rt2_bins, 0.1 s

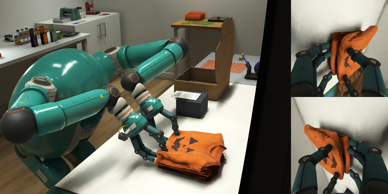R 537 -172 838, 66 12 -74, -74 -1 -67, 37, tips 0 -27 146, 12 29 147, -12 27 147. L 524 -53 837, 67 -2 -74, 74 9 66, 38, tips 0 27 146, 12 -31 147, -12 -26 147. Base. Camera 976 -997 1408, -46 80 -38, 87 49 -3

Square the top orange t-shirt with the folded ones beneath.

0 127 128 132 128 128 128 177 128 127 128 128 129 128 128 129 128 127 128 132 128 128 128 176 128 129 128 128 128 128 128 126 128 128 128 128
